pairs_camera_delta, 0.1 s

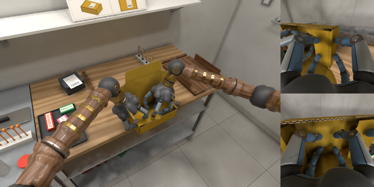R 82 95 930, -32 78 54, -92 -38 0, 56, tips 0 -36 176, 41 0 179, 0 40 179, -36 1 177. L -27 117 838, 32 50 81, -19 87 -46, 77, tips 0 48 179, 48 0 179, 0 -49 179, -47 0 179. Base. Camera 1607, 3 -70 -72

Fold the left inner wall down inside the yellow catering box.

R: position x=-2 y=+6 z=+5 rotation rx=+0.0 ry=-0.6 rz=+0.6 grip=+6 thumb thumb_x=+0 thumb_y=-5 thumb_z=+2 index index_x=+0 index_y=+0 index_z=+0 middle middle_x=+0 middle_y=+0 middle_z=+0 ring ring_x=-5 ring_y=-1 ring_z=+2 | L: position x=-2 y=+19 z=+18 rotation rx=-4.1 ry=-4.9 rz=+4.5 grip=+2 thumb thumb_x=+0 thumb_y=+0 thumb_z=+0 index index_x=+0 index_y=+0 index_z=+0 middle middle_x=+0 middle_y=-1 middle_z=+1 ring ring_x=+0 ring_y=+0 ring_z=+0 | base forward=+0 left=+0 turn_left=+0.0
